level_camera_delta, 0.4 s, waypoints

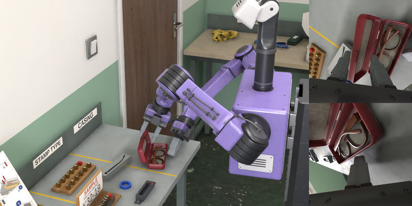R 57 1053 1800, -42 69 -59, 40 72 56, 0. L -39 968 1792, -40 92 4, 91 40 -9, 42. Base. Camera 1074, -1 42 91, 100 1 0

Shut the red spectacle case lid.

R500501500500500500501 L495500500500500503500 B500500500
